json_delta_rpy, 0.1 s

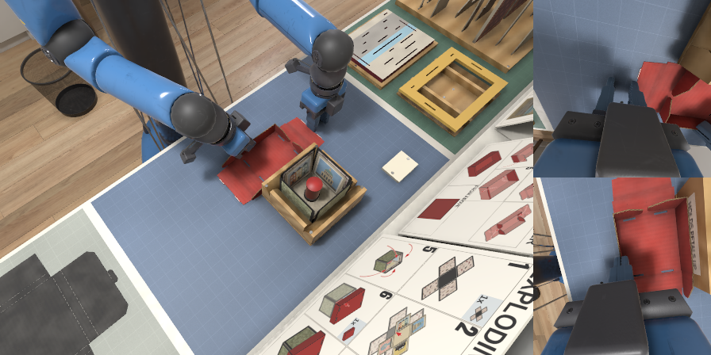R 412 -32 32, 1 47 -88, 100 -2 -1, 1. L 469 146 12, -1 1 -100, -2 -100 -1, 28. Base. Camera 759 -274 694, -34 29 -89, 67 74 -1

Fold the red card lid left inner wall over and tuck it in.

{"right": {"grip": 0.00}, "left": {"position": {"x": 0.0, "y": 0.4, "z": 0.5}, "rotation": {"roll": -0.2, "pitch": 0.0, "yaw": 0.1}, "grip": 0.32}}
